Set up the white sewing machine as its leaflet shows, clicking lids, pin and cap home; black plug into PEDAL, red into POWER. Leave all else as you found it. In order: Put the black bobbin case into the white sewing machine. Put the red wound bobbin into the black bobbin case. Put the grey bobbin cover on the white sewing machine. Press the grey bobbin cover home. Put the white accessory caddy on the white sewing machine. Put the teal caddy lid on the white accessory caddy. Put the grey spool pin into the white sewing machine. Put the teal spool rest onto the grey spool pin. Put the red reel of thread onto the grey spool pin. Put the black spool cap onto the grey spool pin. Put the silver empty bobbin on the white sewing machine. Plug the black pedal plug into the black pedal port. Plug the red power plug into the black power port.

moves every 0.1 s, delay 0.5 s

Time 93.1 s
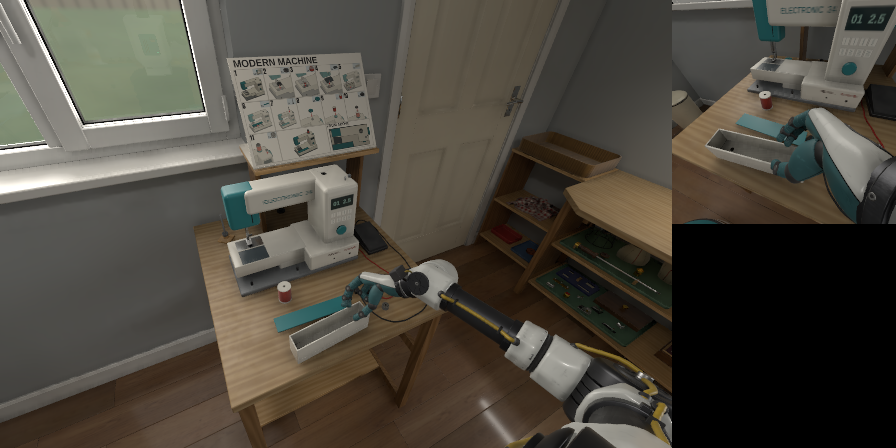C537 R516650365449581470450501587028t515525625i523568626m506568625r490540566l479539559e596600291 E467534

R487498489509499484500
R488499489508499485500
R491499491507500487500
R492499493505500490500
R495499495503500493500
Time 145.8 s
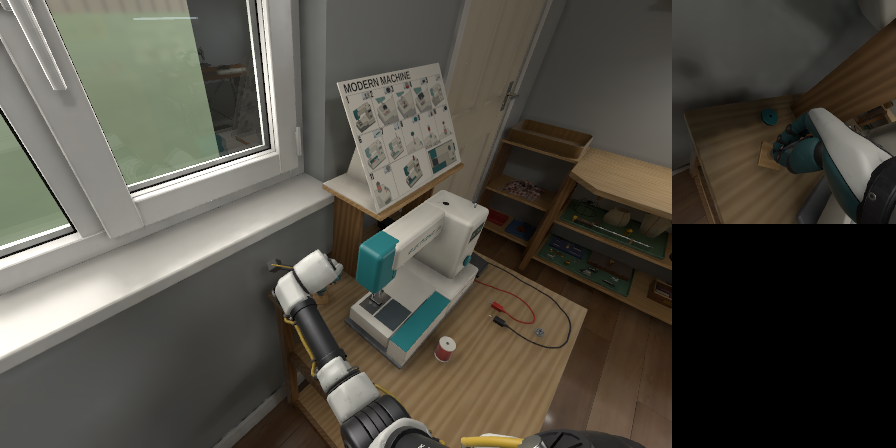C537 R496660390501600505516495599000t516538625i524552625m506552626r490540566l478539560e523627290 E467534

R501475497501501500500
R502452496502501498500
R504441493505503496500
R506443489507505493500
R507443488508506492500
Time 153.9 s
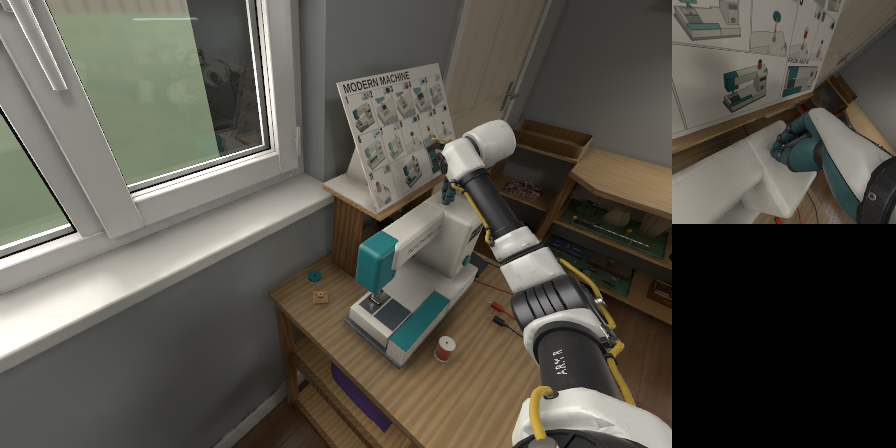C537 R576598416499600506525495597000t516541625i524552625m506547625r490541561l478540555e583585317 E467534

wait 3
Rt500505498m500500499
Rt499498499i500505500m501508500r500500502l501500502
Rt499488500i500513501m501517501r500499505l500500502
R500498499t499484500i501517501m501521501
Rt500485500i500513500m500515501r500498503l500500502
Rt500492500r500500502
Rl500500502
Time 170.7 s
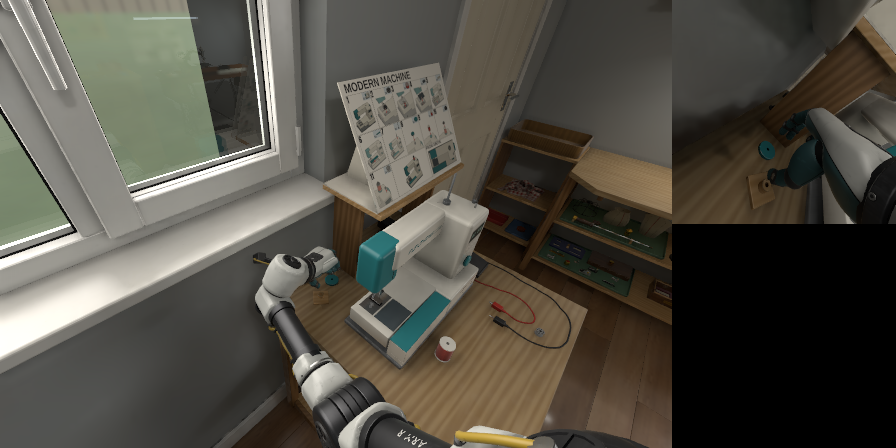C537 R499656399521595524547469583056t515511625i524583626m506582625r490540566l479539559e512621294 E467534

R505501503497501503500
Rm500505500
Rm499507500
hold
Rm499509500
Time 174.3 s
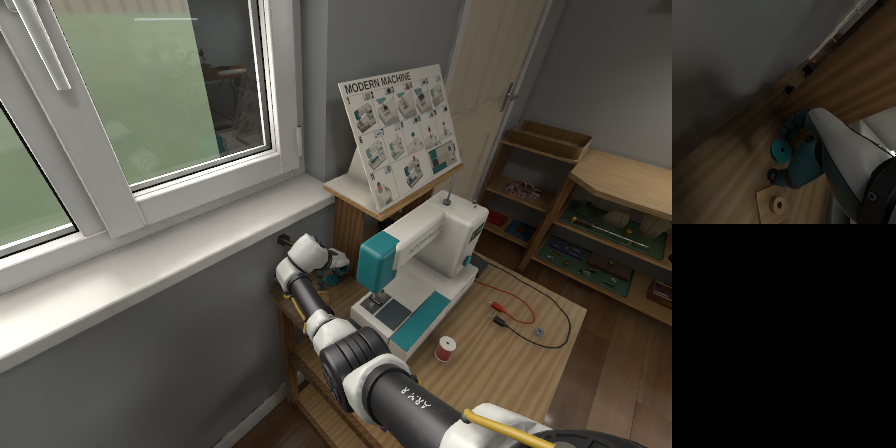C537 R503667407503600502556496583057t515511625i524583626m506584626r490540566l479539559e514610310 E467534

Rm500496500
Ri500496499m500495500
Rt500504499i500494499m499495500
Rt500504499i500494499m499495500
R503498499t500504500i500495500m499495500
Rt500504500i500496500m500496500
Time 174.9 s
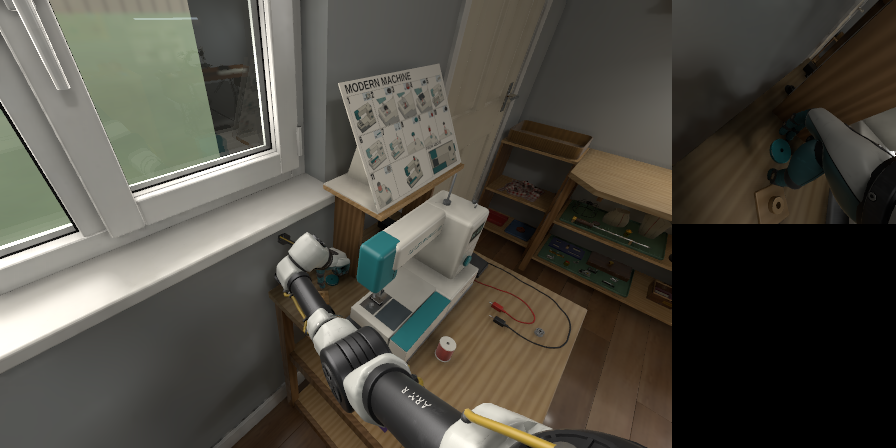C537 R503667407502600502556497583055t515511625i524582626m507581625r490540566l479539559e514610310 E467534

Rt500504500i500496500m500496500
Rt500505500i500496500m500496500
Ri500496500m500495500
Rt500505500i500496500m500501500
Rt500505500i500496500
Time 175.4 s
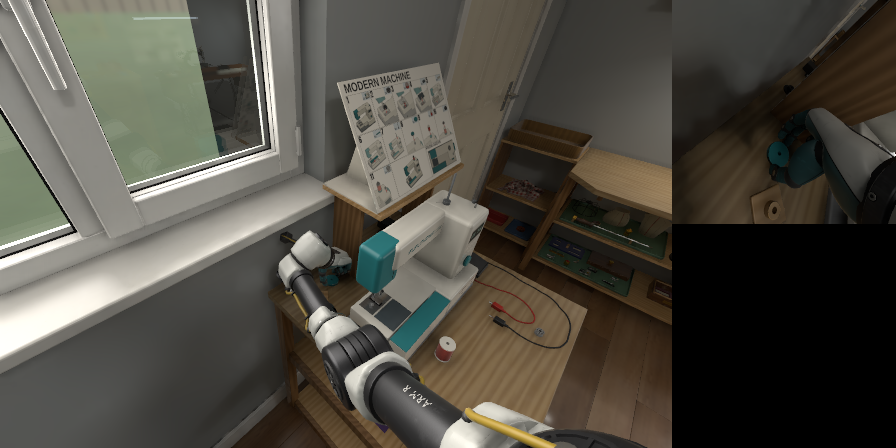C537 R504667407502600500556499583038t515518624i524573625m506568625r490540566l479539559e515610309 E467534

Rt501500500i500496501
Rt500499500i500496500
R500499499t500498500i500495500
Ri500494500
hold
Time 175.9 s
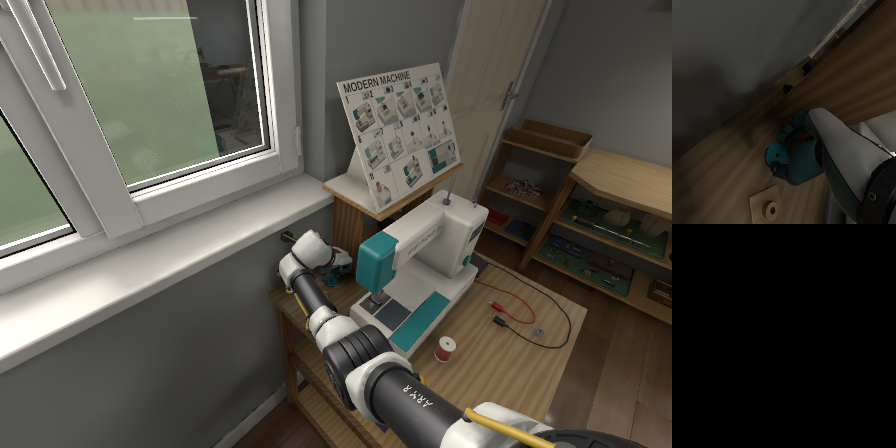C537 R504666407501600500557499582028t515523624i524567625m507564626r490540566l479539559e515610309 E467534

Ri500495500
Rt500504500i500498500m500499500
Rt501506499i499498499m500498499r500500498l500500499
Ri499499499r500500497l500500498
Rl500500497
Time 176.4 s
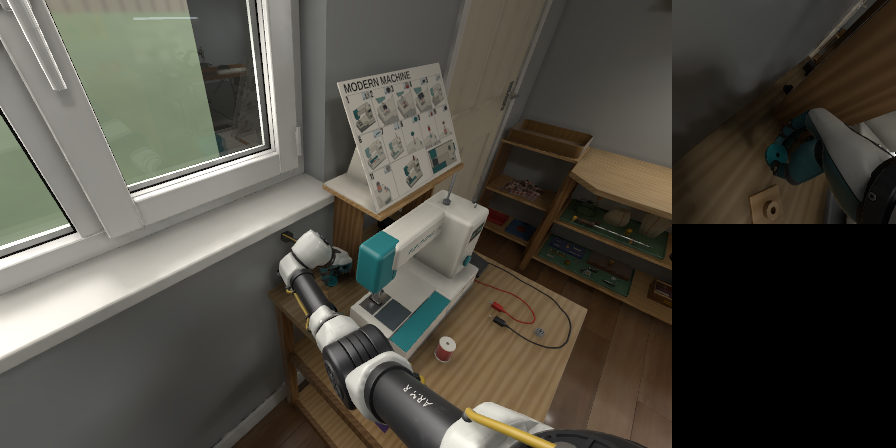C537 R504666407501600500557499582025t515523624i524561626m506567625r490540566l479539559e515610310 E467534

R500499498r500500497
Rr500501498
hold
hold
R500497499
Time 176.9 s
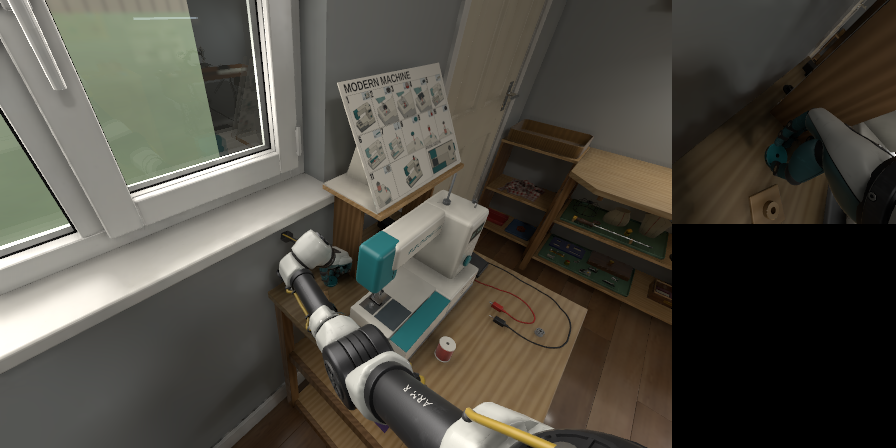C537 R504666407501600500557499582024t514523625i524560626m506565625r490540565l479539558e515610310 E467534

R500496498
R499496496
R499497495l500501499
R499497496t501501500i500502500m500503501r500500501l501500500
Rt500495500i500511500m500510501r500500502l501500502
Rt500491500i501517500m500513501l501499503
Rt500491500i500516499m500511500r500500502l500500502
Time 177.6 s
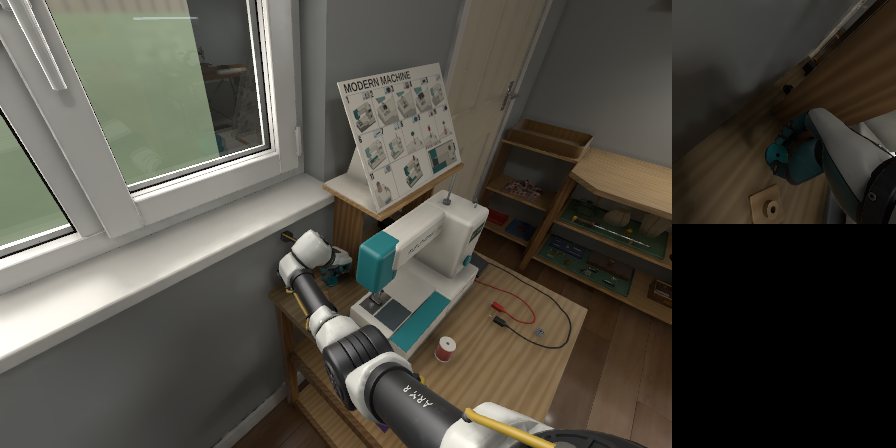C537 R504666407501600500557499582024t515524624i524561626m506565624r490541562l478539556e515610309 E467534

Rr500500502l500500502
hold
Rm500503500r500499501
R501498499m500504500r500499501
R501500499
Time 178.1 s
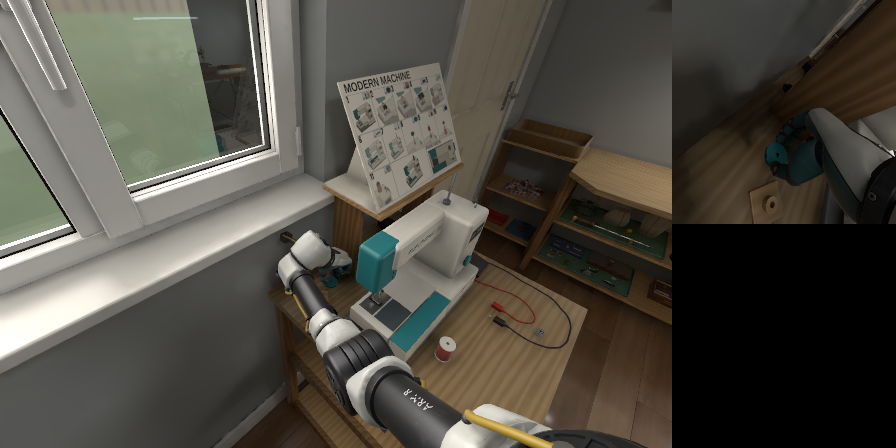C537 R504666405501600500557499582036t515521624i524570626m507573625r490541564l479539558e515611308 E467534

R501503499
R501504500m500503500
R501504500500500500500
hold
Rm500503500
hold
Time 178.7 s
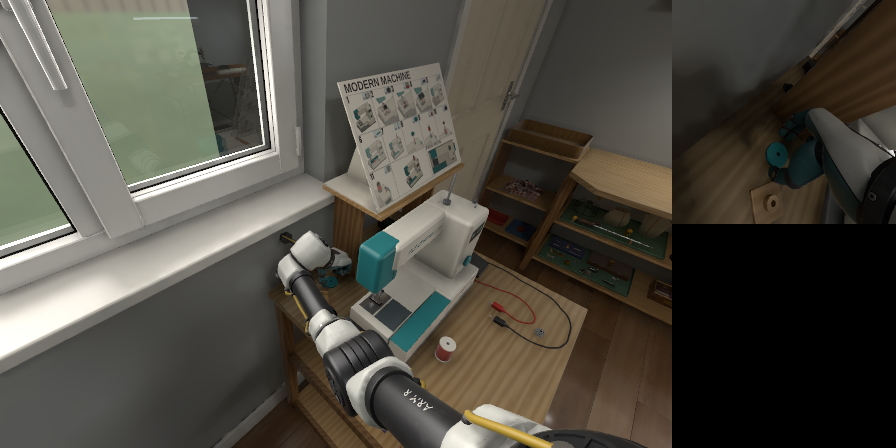C537 R504666405501600500557499582049t515515624i524579625m506578625r490540566l479539560e515612308 E467534

Rm499503500
hold
R501499499
R500499498
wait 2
R501498498t500505500i500495500m500496500
hold
Rm500495500
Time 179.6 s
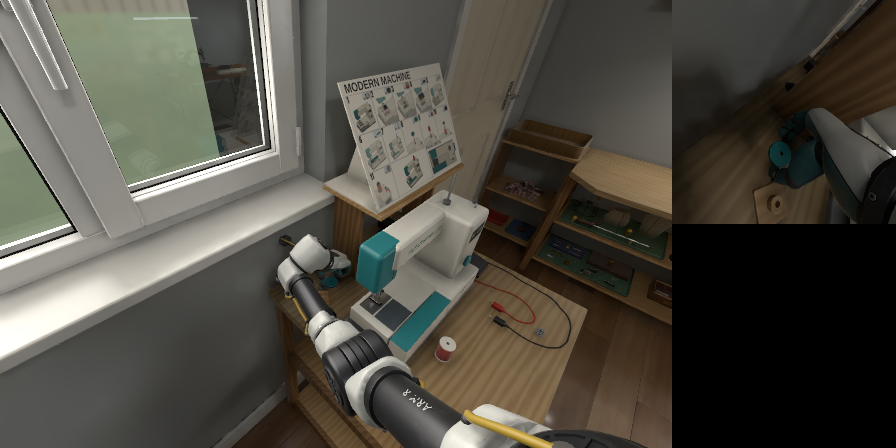C537 R503668405502600501556498583049t515515624i524579625m506580625r490540566l479539560e515611308 E467534

Rt500504500i500496500m500495500
R499499499i500496500m500495500
Rt500504500i500496500m500495500
Rt500499500i500496500m501500500
Rt501500500i500501500m501500500
Rt501504499i499500500m500498499r500500499l500500499
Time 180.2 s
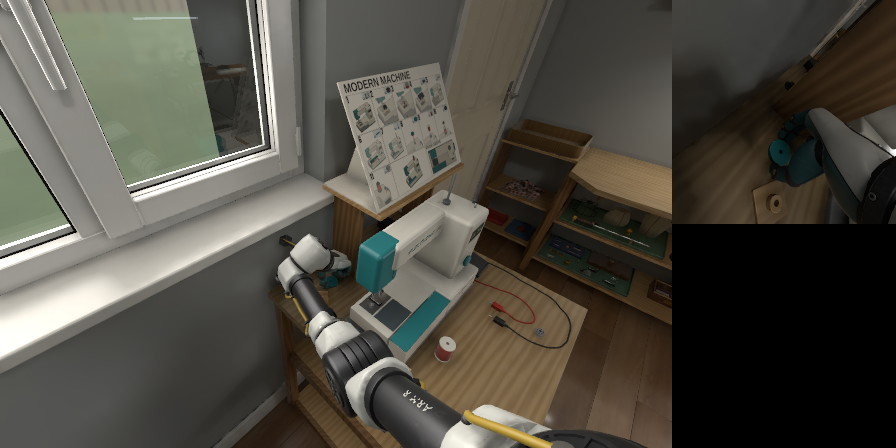C537 R503668405502600500556499583041t515519624i524574625m506576625r490540566l479539560e515612308 E467534

R500498498r500500497l500500498
Ri500499500l500500497
Rt500503500i500498500
Rr500501498l500501498
hold
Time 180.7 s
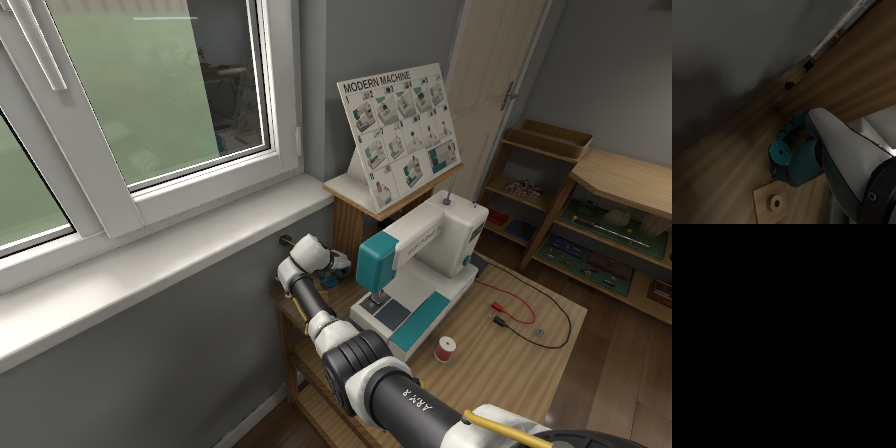C537 R503668405501600500556499583038t514519624i524572625m507573625r490540566l479539560e515611308 E467534

hold
R496482491501500499500
R493469483504499497500
R494472481509497494500
R497486483512495491500
R498491485514494490500
R499488487514494491500
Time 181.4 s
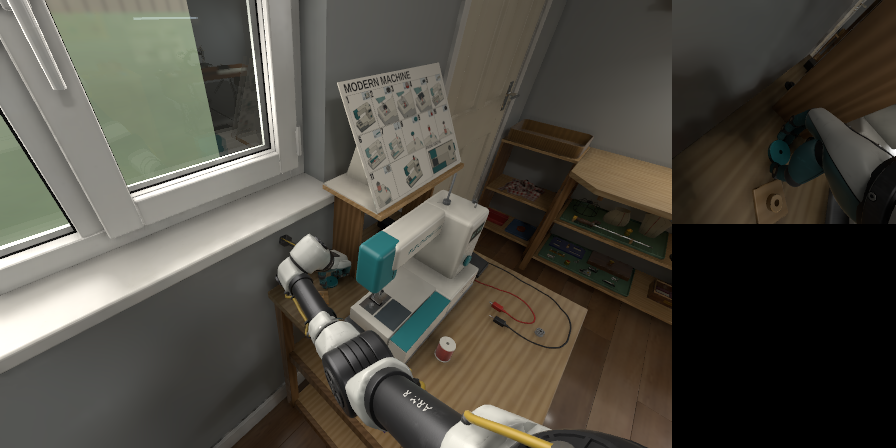C537 R503668405501600500556499583037t515520624i524572625m506573625r491541562l478540556e515612308 E467534

R501471491511494496500
R502453494507494502500
R502442496505494504500
R503443496504494504500
R503444497505494505500
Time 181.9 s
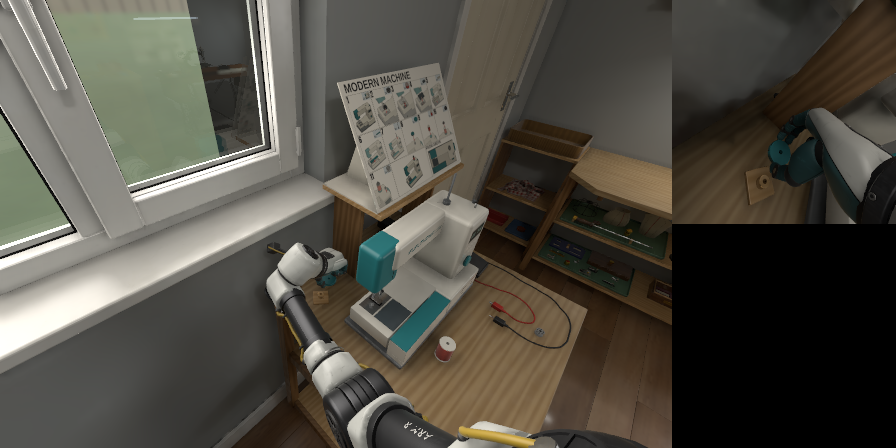C537 R501658398512598517550480584037t515520624i524571625m506573625r491541562l478540556e516622295 E467534

R503444498505494505500
R504443497504493504500
R506443497502493504500
R509442497501493504500
R511443497501492504500
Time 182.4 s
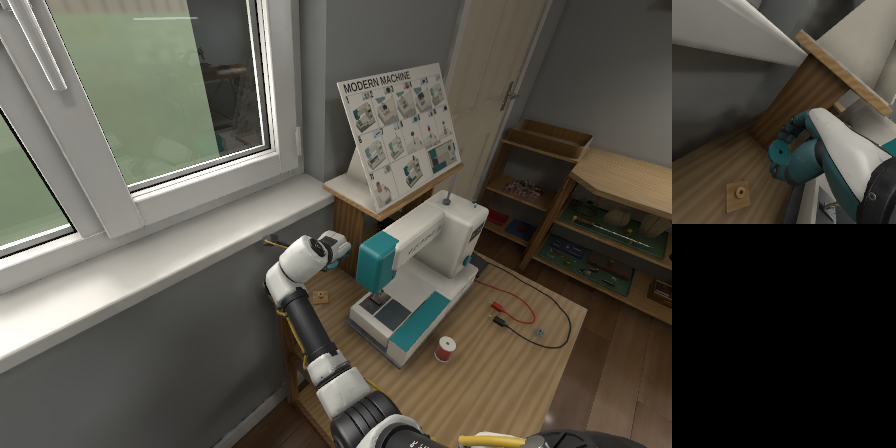C537 R502636396508595531541468585037t515520624i524571625m506573625r491541562l478540556e519625291 E467534

R512444496501492504500
R512443496500492504500
R511443496500492503500
R512445496500492503500
R515446498500492504500
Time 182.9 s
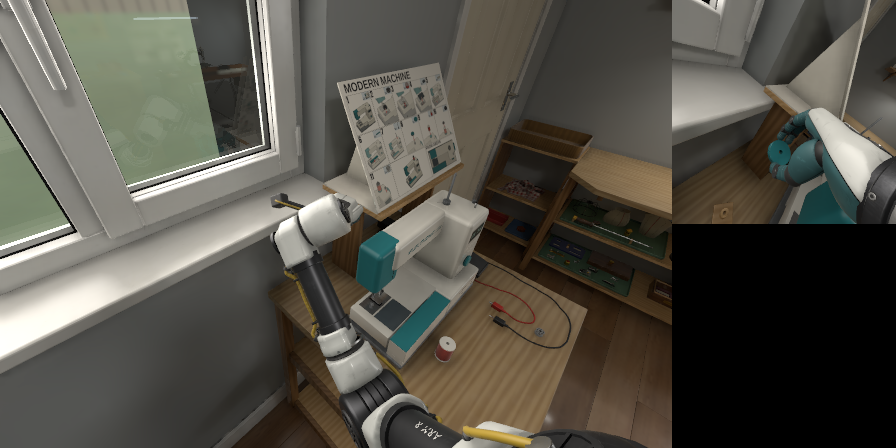C537 R505607395496593537534466588037t515520624i524571625m506573625r491541562l478540556e522621299 E467534

R521451501499494503500
R533469506496500501500
R544490512493507498500
R551501516491510497500
R551504517491511497500
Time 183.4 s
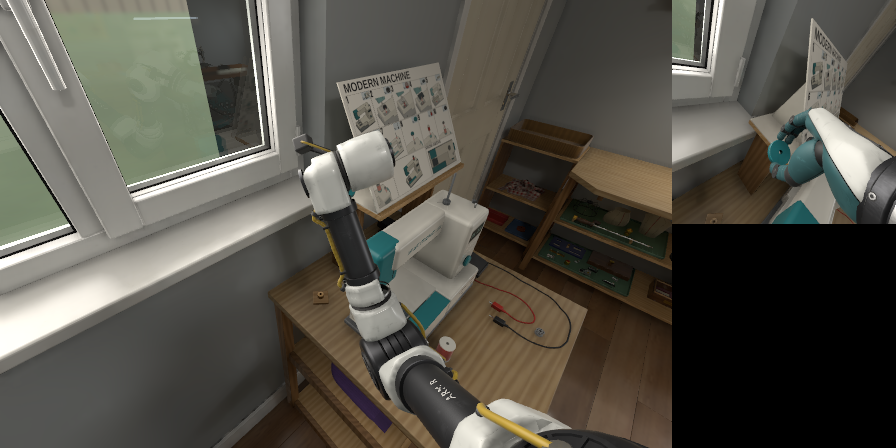C537 R510578394485592536522468592037t515520624i524571625m506573625r491541562l478540556e530609315 E467534

R550505516492511497500
R550506516492511497500
R551505516492510496500t499504499m500499500
R550504516492510496500
R550505516492510496500
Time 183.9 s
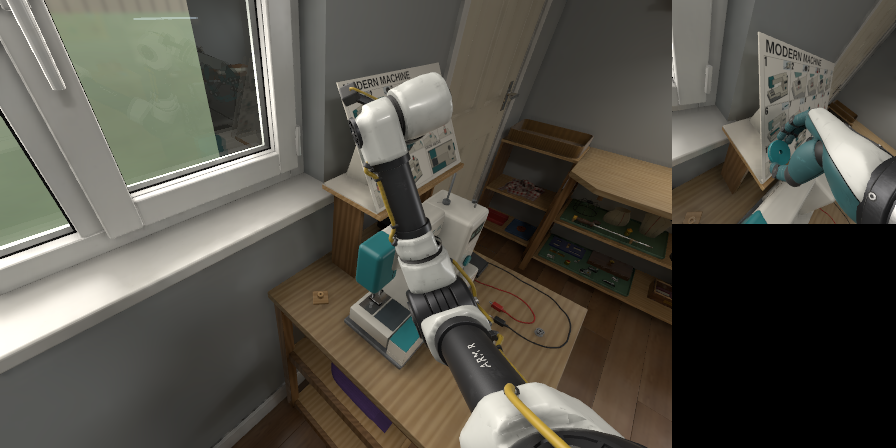C537 R529567399485595528525476594037t515520624i524571625m506573625r491541562l478540556e549595325 E467534

R548505516492510497500
R543504514493509497500
R536503511494508497500
R527502508496506497500
R518501506497504497500
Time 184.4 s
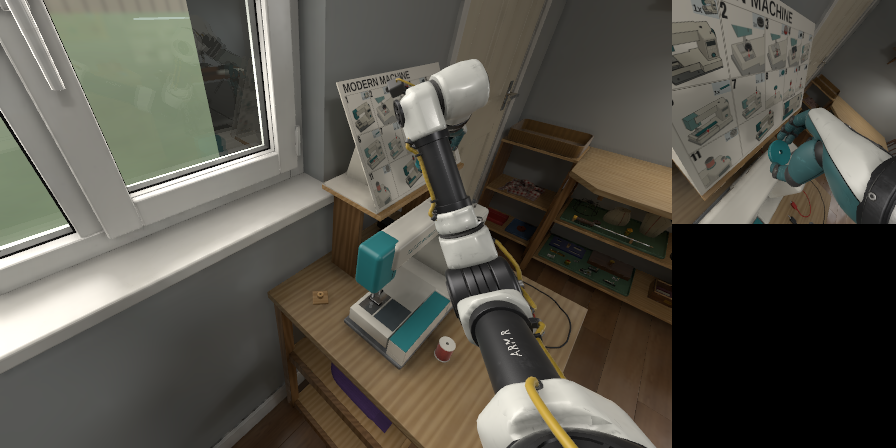C537 R556570408495599514542489590037t514520624i524571625m506573625r491541562l478540556e561585327 E467534

R509500502
R502498500500501499500
hold
hold
hold
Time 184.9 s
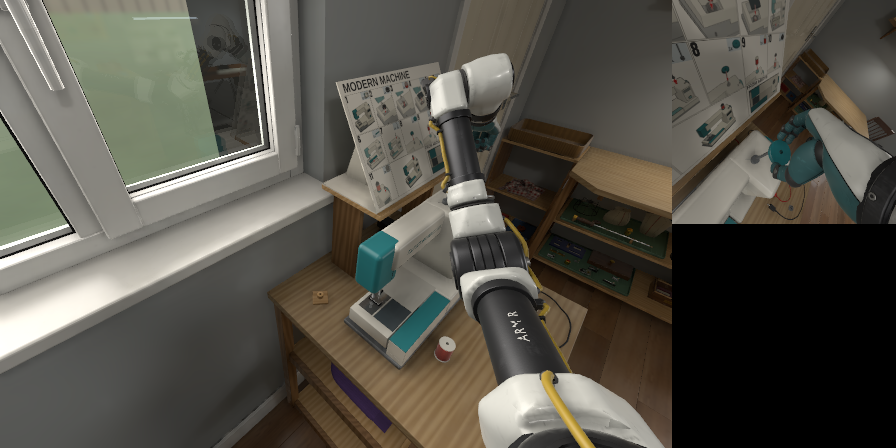C537 R577574415500600502555499584037t514521624i524571625m506573625r491541562l478540556e559576331 E467534

Rt501503500m500498500
hold
hold
hold
hold
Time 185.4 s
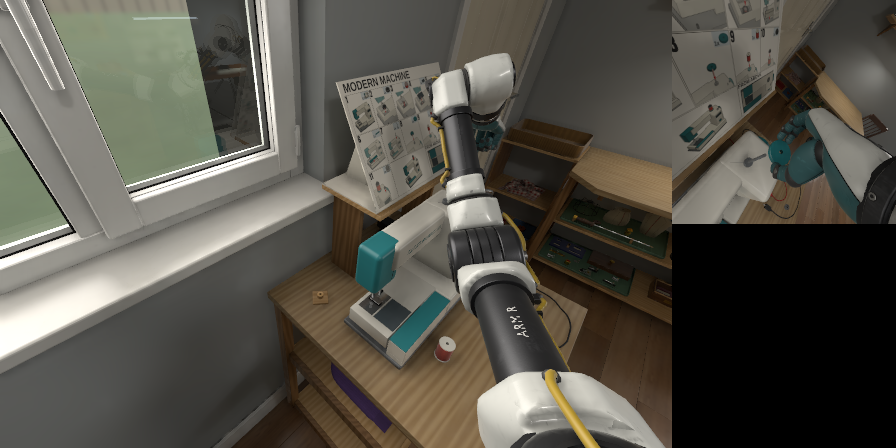C537 R580574416502600500557499582037t514521624i524571625m506573625r491541562l478540556e558574332 E467534

R500498497
hold
hold
hold
R499498498
R498499498
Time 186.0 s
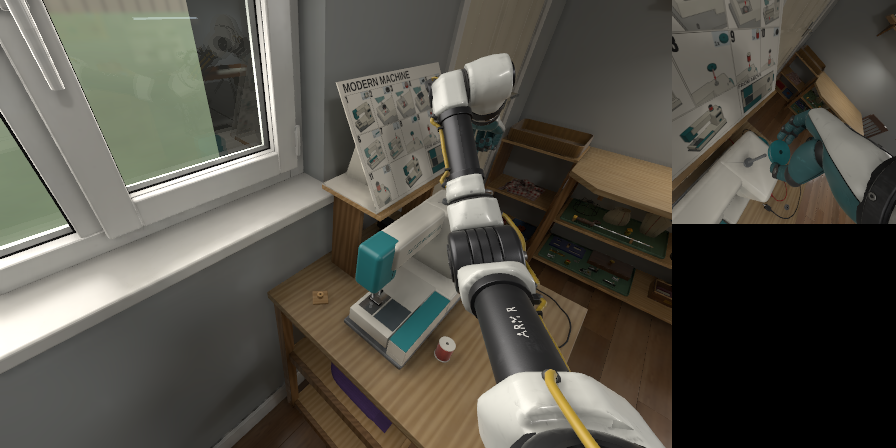C537 R580574416502600500556499583037t514520624i524571625m506573626r491541562l478540556e558574332 E467534

R496501498
R495501499
R495501499
R496501499
R496502498
R496502498500500499500
R496501498
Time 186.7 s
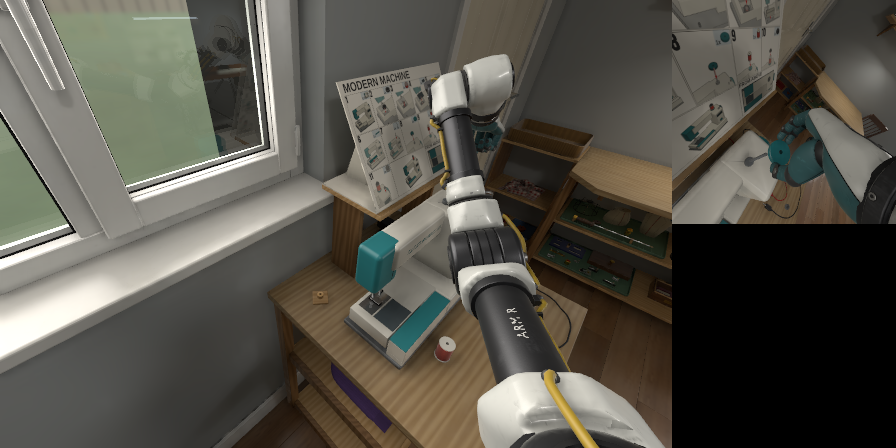C537 R579574416502600500557499582037t514520624i524571625m506573626r491541562l478540556e558575331 E467534

R496501499
R496501499
R497502499
R499502498
R499501498
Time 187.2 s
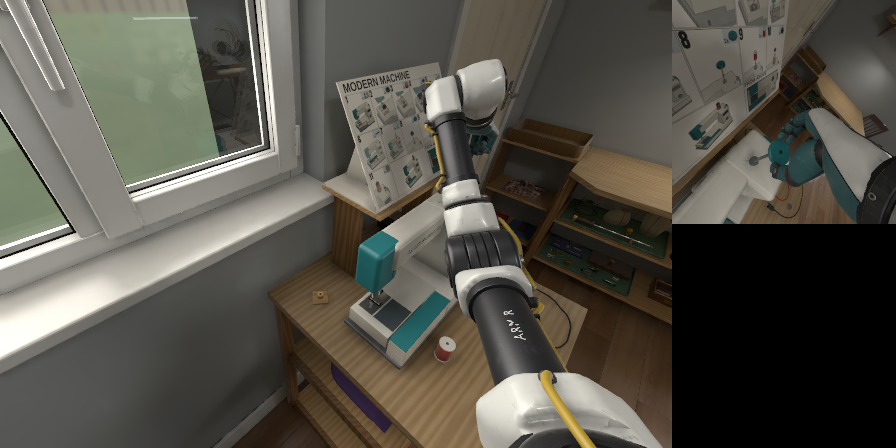C537 R577576416502600500557498582037t514520624i524571625m506573626r491541562l478540556e557576331 E467534

R500501498
R499501498
R500501498
R500500498
R500501498
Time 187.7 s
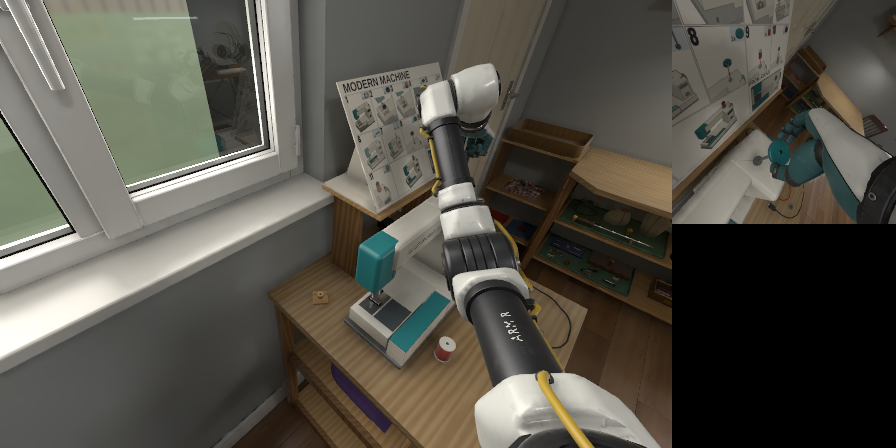C537 R576578416503600500556498583037t514520624i524571625m506573626r491541562l478540556e557577331 E467534

R499502498
R500503498
hold
R500500498
hold
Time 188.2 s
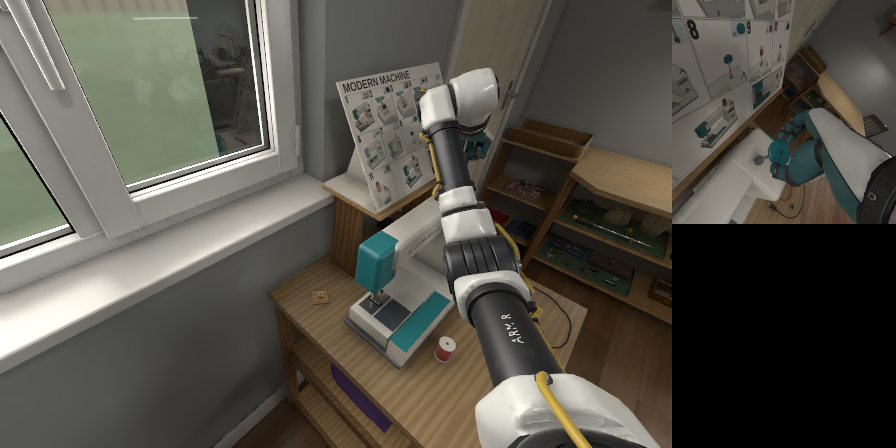C537 R576580416503600500557498582037t514520624i524571625m506573626r491541562l478540556e558578330 E467534

hold
hold
hold
hold
R499507499
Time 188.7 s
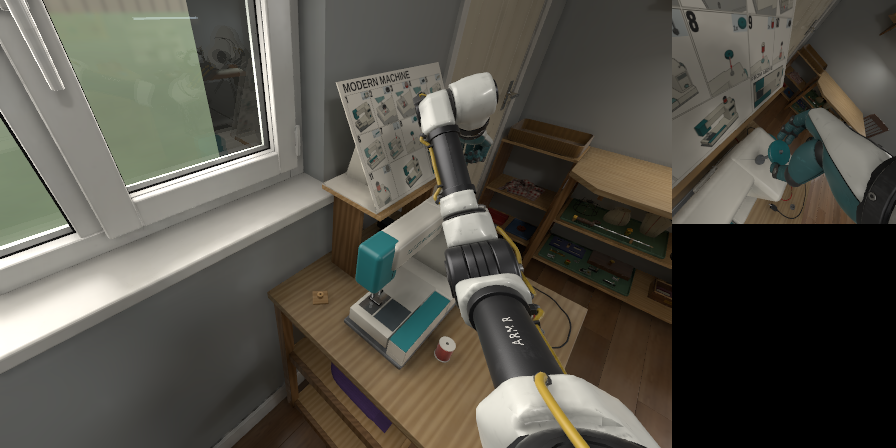C537 R576581416503600500557498582037t515520624i524571625m506573626r491541562l478540556e558580330 E467534

R499516499
R499521498
R500519498500500500500
R500516498
R499513498
R499512498
R499510498
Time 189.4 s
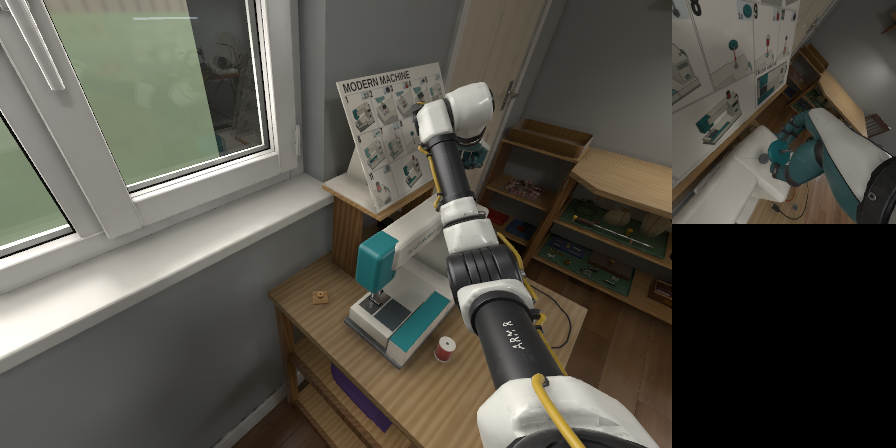C537 R576586416503600500557498582037t515520624i524571625m506573626r491541562l478540556e560582329 E467534

R500507498
R500504498
hold
R499499499
hold
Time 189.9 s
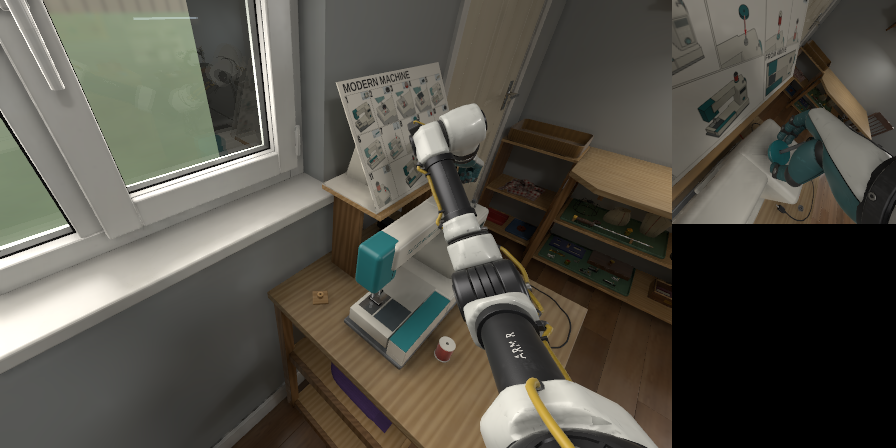C537 R576595416503600500557499582037t515520624i524571625m506573626r491541562l478540556e563587326 E467534

hold
hold
Rt500502500i500499500
Rt500501500i500501500m500500501
Rt500498500i500502500m500502500
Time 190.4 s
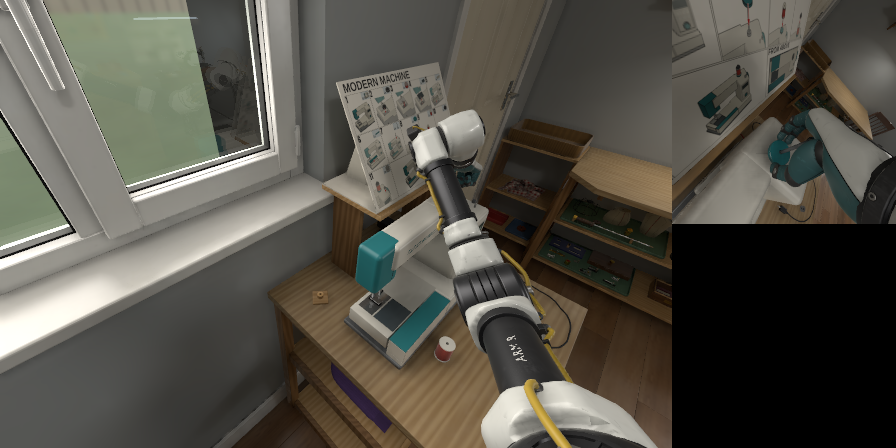C537 R576597416503600500557498582037t515520624i524571625m506573626r491541562l478540556e564588325 E467534

Rt500496500i500505500m500505500
Rt500491500i500509500m500509499r500500501l500500501
Rt500493500m500507500r500500502l500500502
Rt501496500
Rm500501500r500500502
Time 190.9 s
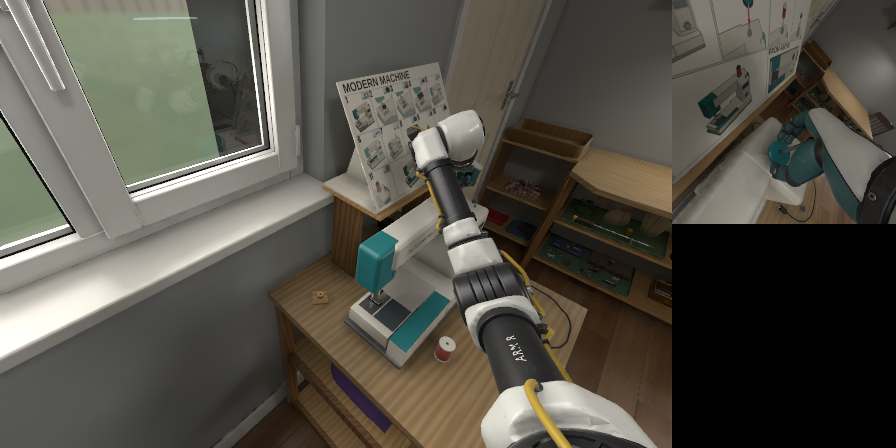C537 R576597416503600500557499582038t514520624i524572625m506573626r491541562l478540556e563588325 E467534

R500492498r499500502l500500501
R500483498
R499475498r500499501
R499473498l501499501
R500473498
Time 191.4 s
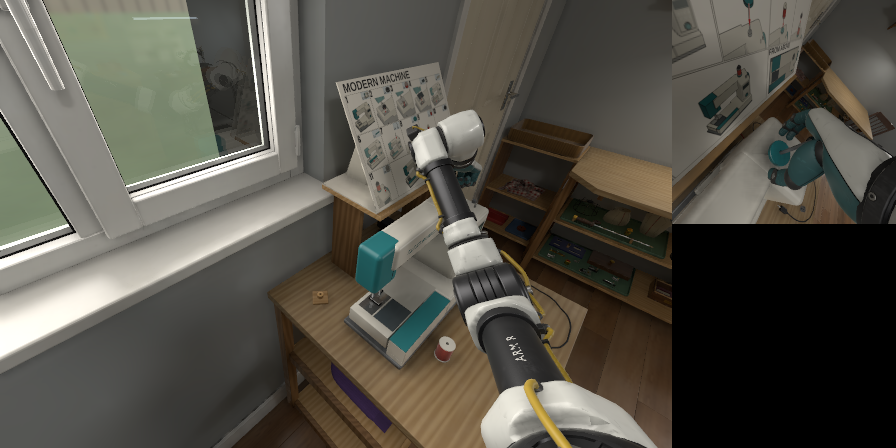C537 R576597416503600500556499583054t515512624i524581625m506582626r491541564l478540558e563588325 E467534

R500473498
R500473498
R499473498
R499479498
R499488498
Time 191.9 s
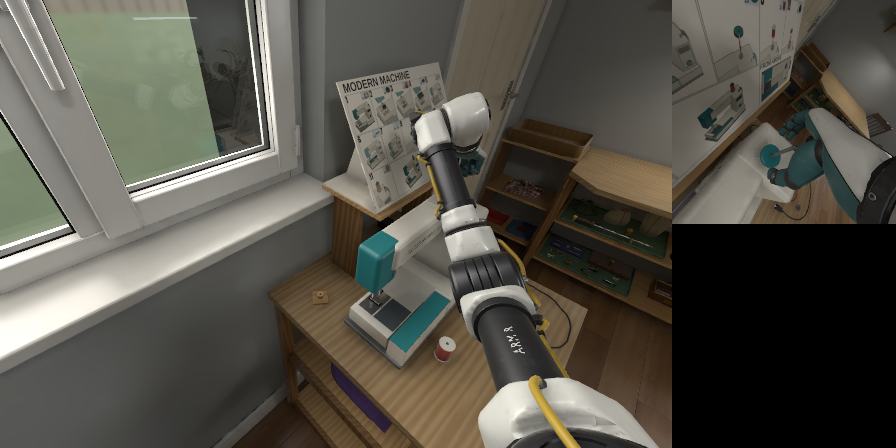C537 R575588416502600500556499583054t515512624i524581625m506582626r490540566l479540559e561584327 E467534

R500496498
hold
hold
Ri500502500m500499499
Rt500495501i498508501m499489495
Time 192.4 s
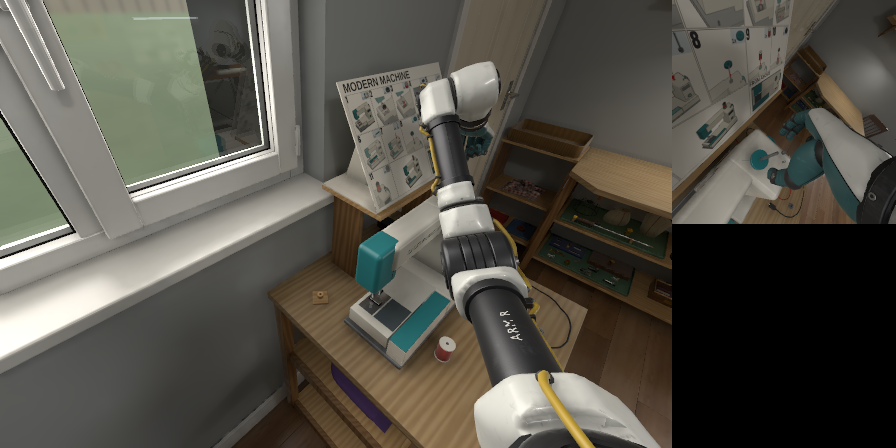C537 R575577416502600500557499582054t515512624i524581625m506582626r490540566l479539559e556577331 E467534

Rt500486501i495516501m499470479
Rt500479499i494520499m500465460
Rt500481498i493516497m501475457
Rm501490474
Rm501497490
Rm500500495
hold
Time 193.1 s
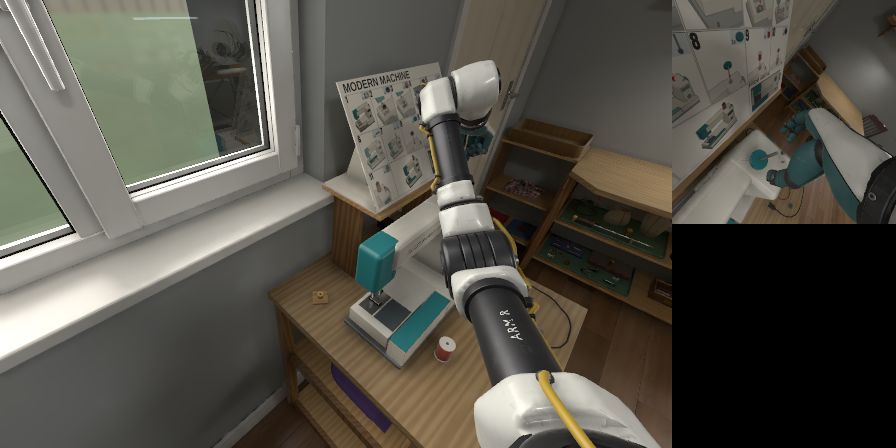C537 R576577416503600500557499582058t515506625i522590627m505569619r490540566l479539559e556576331 E467534

R494493495498497502500t500517502i500489502
R483485488495491506500
R478484484494487508500t500515501i500487501
R483490484494484507500t500510500i500489500
R492497486496483505500t500508500i500490500
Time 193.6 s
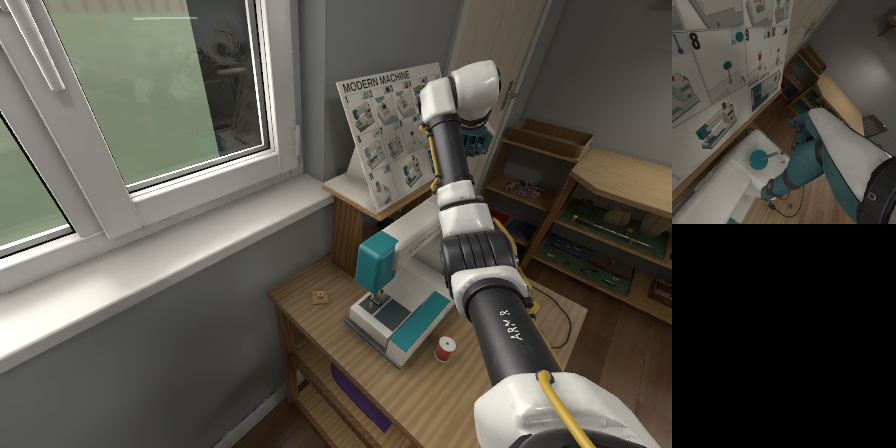C537 R576577416503600500557499582071t515488623i515605624m506543577r490540566l479539559e556577331 E467534

R498502489498482503500i500491500
R500504490499481503500i500496500
R500506490499481503500t500498500i500501500
R500506489499481503500t500502500i501498500m500500499r500501499l500500499
R501507489499481502500t500501500i500499500m500499500r500500501l500500501
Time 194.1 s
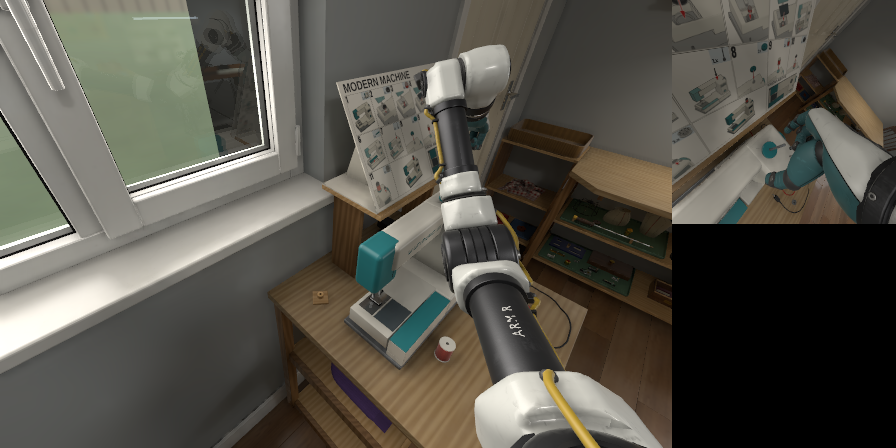C537 R569572411495600492542509590046t515506625i515590626m506544574r490540566l479539559e557574332 E467534

R502507490500481502500i500496500m500500499r499500500l500500499
R502508490500481503500t500499500i499500500m500500501r500500501l500500501
R501507490499481503500t500503499i500497499m500500499r500500499l500500499
R501507489499481503500t500500499i500501500m500500501r500501500l500500501
R501507489499481503500i500501500
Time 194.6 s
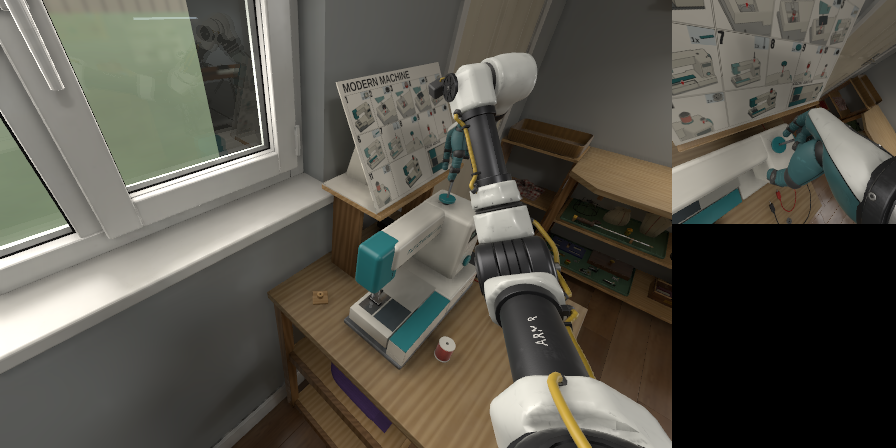C537 R568576406493599487509514599038t515511625i515583626m506544574r490540566l479539559e570576327 E467534

R501507489500482503500r500500501
R501507490500482502500
R501507490499481502500
R501508490499481503500
R500509489500481503500
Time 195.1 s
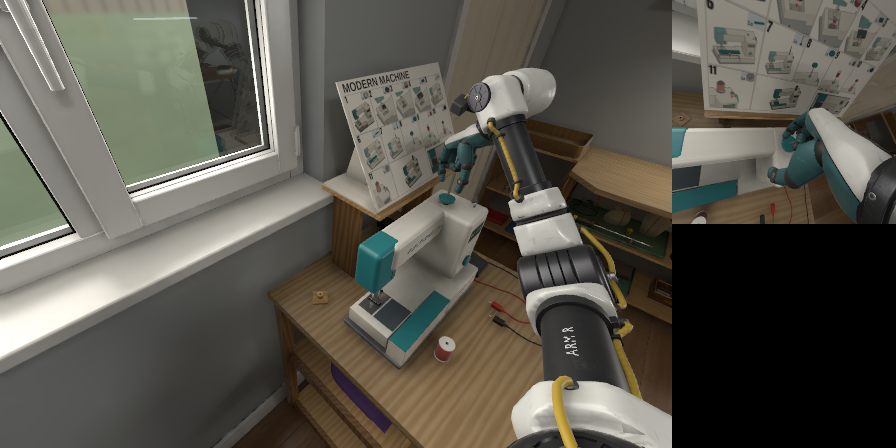C537 R569581401495598483474515595033t515514624i515579625m506543574r490540566l479539559e583574320 E467534

R500510487500481502500
R500511486501481502500
R500511485502482502500
R499512485502482502500
R499512485502481502500
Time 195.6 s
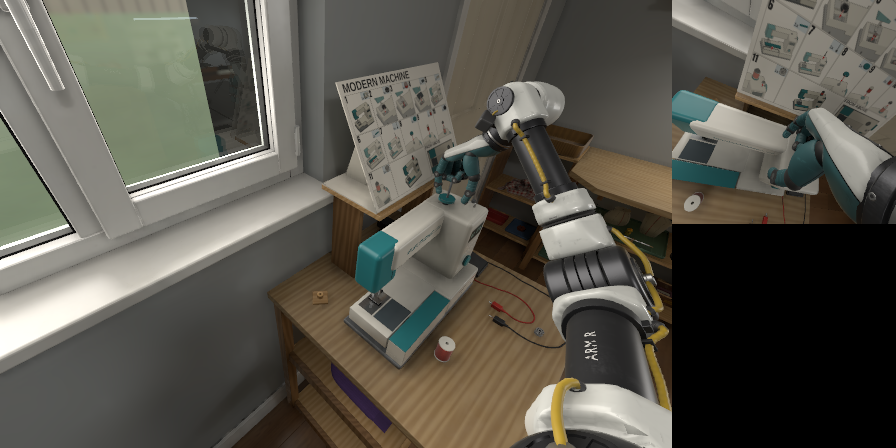C537 R569585396497598480443514581035t515512624i515581626m506544575r490540566l479539560e589571317 E467534

R499513485502481502500
R499512485501482502500
R499512485501481502500
R498513485502481502500
R498513485502481502500
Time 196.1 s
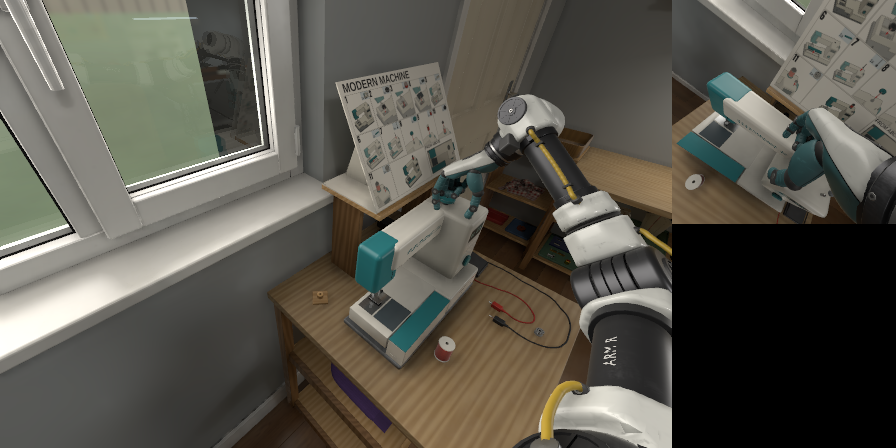C537 R569592390500598482419511557035t515512624i515581626m506544575r490540566l479539560e595568312 E467534

R499512485502481502500
R499512485501481502500
R498513484501481502500
R498512485502482502500
R499512485502482502500
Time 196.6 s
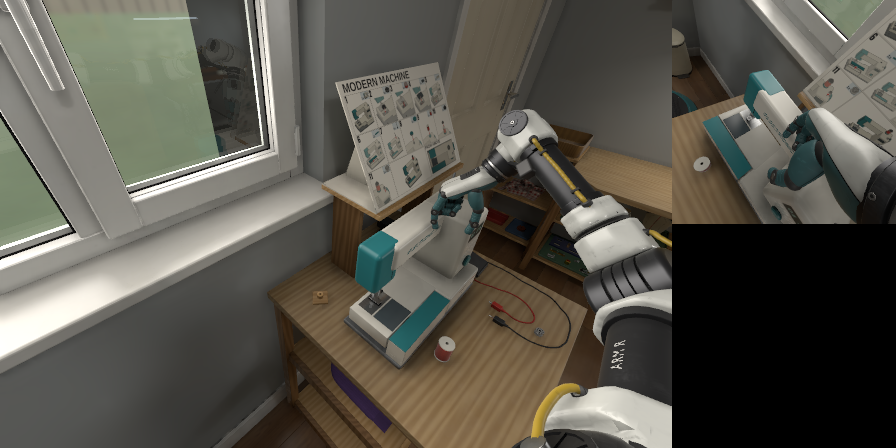C537 R569600384502599485404506526035t515512624i515581626m506544575r490540566l479539560e598567310 E467534

R499512485502481502500
R499513485501481502500
R499513486501481501500
R500519483501482501500
R501529477502482502500
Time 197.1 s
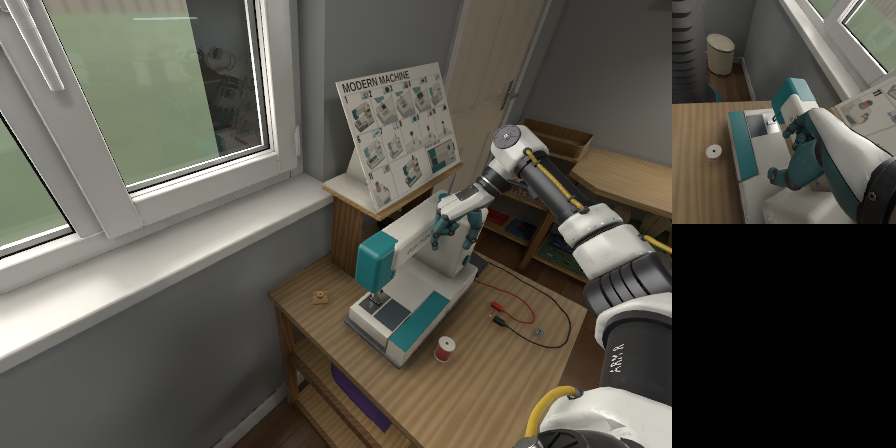C537 R569607377503599489400502492035t515512624i515581626m506544575r490540566l479539560e598568309 E467534

R504537473502481502500
R505540472501481503500
R504540473501482503500
R504541473501482502500
R504538475501483502500
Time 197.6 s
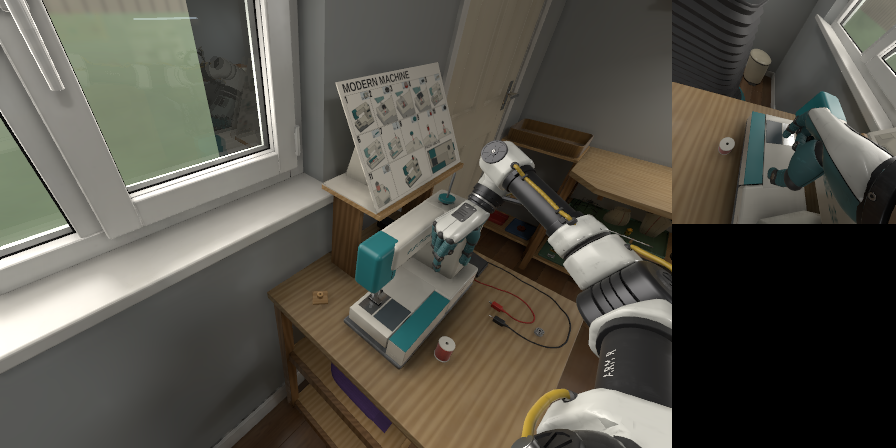C537 R569616370503600493409500459035t515512624i515581626m506544575r490540566l479539560e598572308 E467534

R503533478501485502500
R502526482501488502500
R501519486501491501500
R501511491501494500500
R500504495
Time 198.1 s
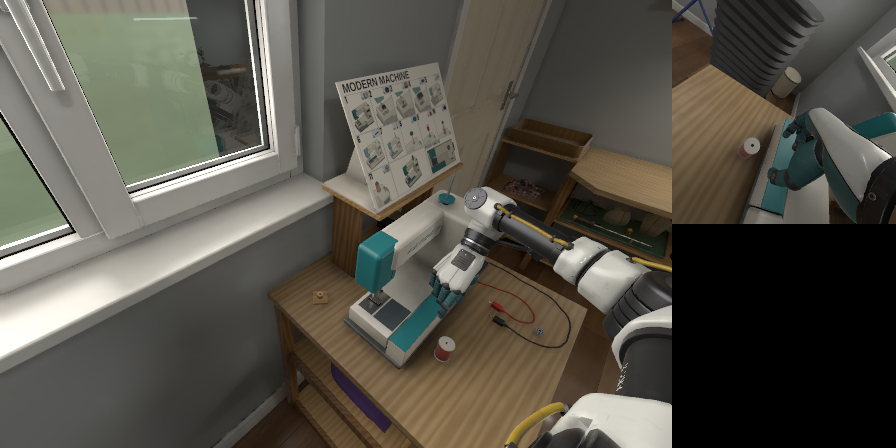C537 R571637357501600496428498431035t515512624i515581626m506544575r490540566l479539560e602572304 E467534

R500500498500499500500
hold
hold
hold
hold
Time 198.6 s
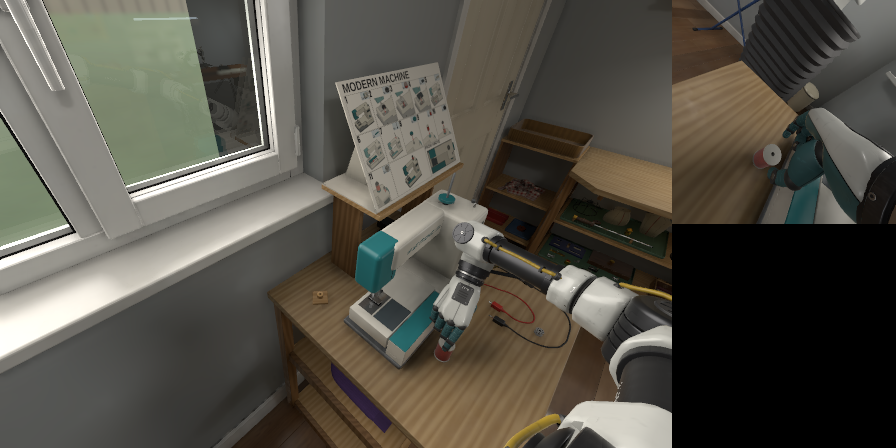C537 R572651349498600497443497418035t515512624i515581626m506544575r490540566l479539560e602578300 E467534

hold
R499505499
R498513499
R498516499
R498513499
R499509499
R499505499
